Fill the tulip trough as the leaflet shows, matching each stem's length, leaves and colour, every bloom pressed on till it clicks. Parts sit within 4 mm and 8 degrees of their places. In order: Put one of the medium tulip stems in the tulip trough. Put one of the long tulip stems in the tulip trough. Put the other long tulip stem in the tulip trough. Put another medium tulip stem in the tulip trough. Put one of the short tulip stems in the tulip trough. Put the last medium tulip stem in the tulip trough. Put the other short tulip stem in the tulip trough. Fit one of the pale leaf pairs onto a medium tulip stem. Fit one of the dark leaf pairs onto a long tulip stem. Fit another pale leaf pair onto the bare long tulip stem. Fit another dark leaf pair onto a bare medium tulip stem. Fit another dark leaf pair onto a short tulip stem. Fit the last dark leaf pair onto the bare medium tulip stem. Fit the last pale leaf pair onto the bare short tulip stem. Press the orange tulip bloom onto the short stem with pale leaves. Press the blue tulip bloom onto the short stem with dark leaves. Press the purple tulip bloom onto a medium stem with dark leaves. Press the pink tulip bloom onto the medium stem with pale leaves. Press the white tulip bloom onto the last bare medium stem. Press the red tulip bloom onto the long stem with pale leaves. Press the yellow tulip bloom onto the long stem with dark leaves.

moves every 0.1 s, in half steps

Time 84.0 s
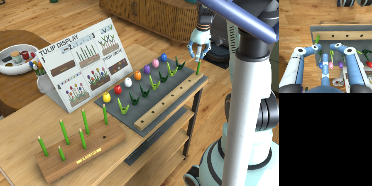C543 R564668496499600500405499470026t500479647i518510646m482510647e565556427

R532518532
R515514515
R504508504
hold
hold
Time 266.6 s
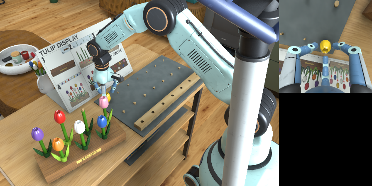C543 R457692457500600500415500447043t500469646i525515645m475514646e515579419

R502540500t500502501i500500501m500500501
R500528500t500507498i491495497m510495497
Rt500498501i502501501m499501501
R500504500t500499501m497502501
Rt500497502i505503502
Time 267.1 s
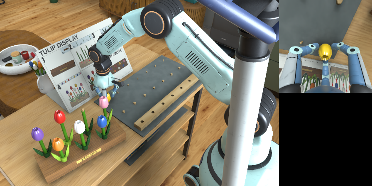C543 R457699457500600500415500447039t500471646i524514646m477513646e514582420

Rt500503501i502501501m498501501
Rt500505500
Rt500506500
Rt500506500
Rt500506500
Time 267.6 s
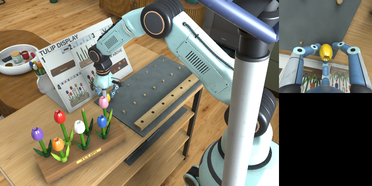C543 R457699457500600500415500447037t500477647i525514646m476514647e514582420

Rt500505498i494497498m507496498
Rt500515492i481489491m520489490
Rt500524486i470483482m530483481
Rt500526485i470483481m530482480
hold
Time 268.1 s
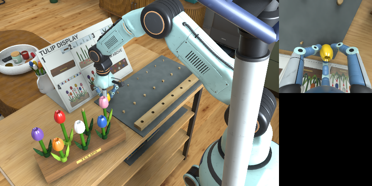C543 R458699457501600500415500447028t500480646i521512645m480511645e514582420

hold
hold
R498484498
R498468498
R497446492
R497432484
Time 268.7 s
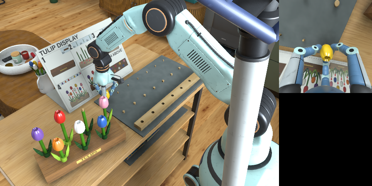C543 R457693456500600500415500447028t500480646i520512645m480511645e516578418

R494422468500502500500
R489420447500504500500
R484428433500506500500
R483436425498508498500
R483440419498508498500
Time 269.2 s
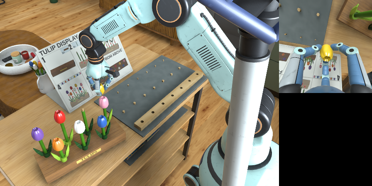C543 R454672441500600500413500451028t500480646i520512645m480511645e521566408

R483444419500508500500
R483444419500508500500
R481442417498508500500t500524486i472482481m528483481
R481444419498508500500
R483446419498508500500
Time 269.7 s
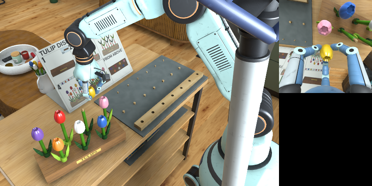C543 R450656419500600500410500457028t500480645i521512645m480511645e526558397

R483448421498508500500
R485454429500508500500
R488470445500506500500
R492484463
R495496480
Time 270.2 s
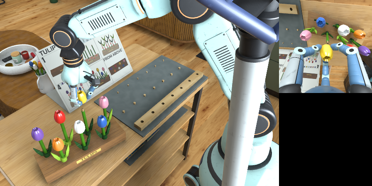C543 R447647402500600501407500463028t500480645i521512645m480512645e528555390

R497504492498500500500
hold
R500502500
hold
hold
hold
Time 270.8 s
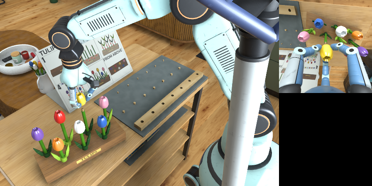C543 R446647400500600500407500463028t500480645i521512645m480512645e527555390

R500516504
R502532504500502500500m528482481
R500534502
R500530500
R500526500
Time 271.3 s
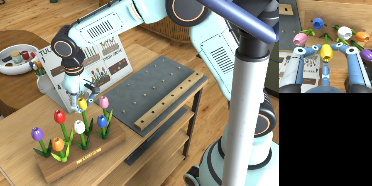C543 R446654401500600500407500464028t500480645i521512645m480511645e525557390

R502522500
R502512500
hold
hold
hold
R500512500
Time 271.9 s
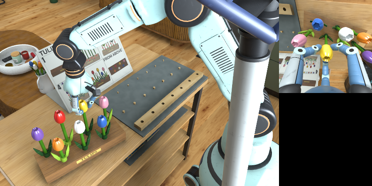C543 R446656401500600500407500464028t500480645i520512644m480511645e525557391

R500520500
R500524500
R500528500i472484482m529484481
R500530498
R500526498
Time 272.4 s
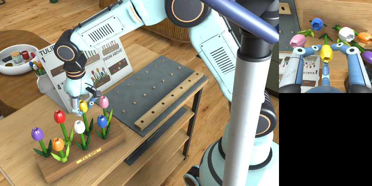C543 R446657401499600500407499464028t500481645i520512643m480512644e524557391

R500518500
R500506500
R500490500
R500474500
R500468500
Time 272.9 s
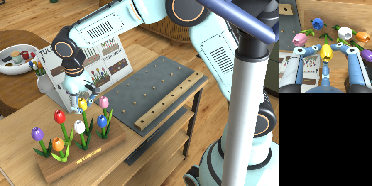C543 R446653401500600500407500464028t500480645i520512644m480512644e525557391

R502476500
R500488500
hold
R500498500
hold
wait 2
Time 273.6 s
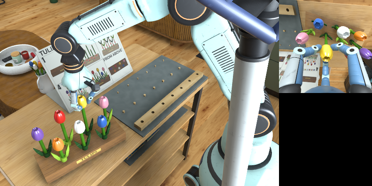C543 R446651401500600500407500464028t500480645i520512644m480512644e526556390

R500512500
R500524500
R502528500
R502524500t500519491i478487488m523487487
R500514500t500507497i492495497m508495497
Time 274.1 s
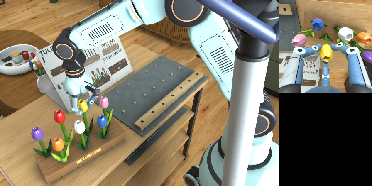C543 R447656401500600500407500464028t500480645i520512644m480512644e525557391

R500504500t500499500i501500500m499500500
Rt500497500i502502500m498502500
Ri502502500m498502500
Ri501501500
hold
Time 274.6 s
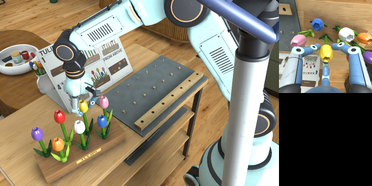C543 R447657401500600500407500464035t500477645i523514644m478513645e524557391

Rt500497500
Rt500495500i501500501m498500501
Rt500495501i502501502m497501502
Rt500496501
hold
hold
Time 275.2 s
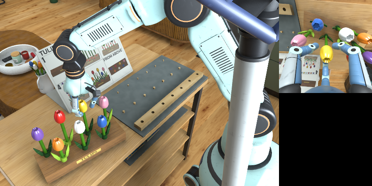C543 R447657401500600500407500464042t500471646i525515646m475515647e524557391

Ri501500500
R500498500t500494500i506503500m494503500
R500484500t500486500i512507500m488507500
R500468500
R506450504t500492500
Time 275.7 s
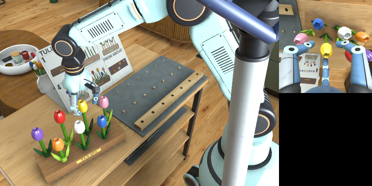C543 R446653401500600500407500464063t500459647i534520646m466520647e526556390

R515440513i503502500
R538448535500496500500
R559462552500494500500
R570470561500492498500
R572476565500492498500
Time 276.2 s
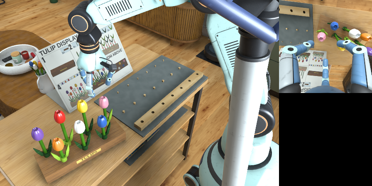C543 R458641411500600500409500460069t500457647i537521646m463521647e538550392

R572478565500492498500
R572478565500492498500
R574478565502492498500
R574478565502492500500
R574478565500492500500
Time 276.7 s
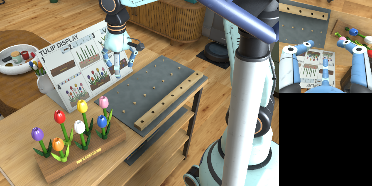C543 R478635429499600500412499453069t500457647i537521646m463521647e552544392

R572478565500494498500
R566478560502494498500
R563480556502492498500
R547486543
R530492526
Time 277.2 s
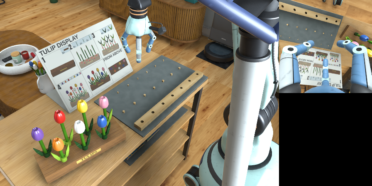C543 R496629446499600500415499447069t500457647i537521646m463521647e558542391

R513496513
hold
hold
hold
hold
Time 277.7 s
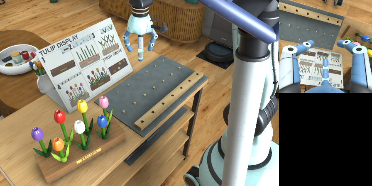C543 R497629447500600500415500447069t500457647i537521646m463521647e559542391

hold
hold
hold
hold
hold
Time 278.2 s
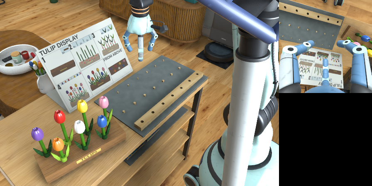C543 R497629447500600500415500447069t500457647i537521646m463521647e559542391

done
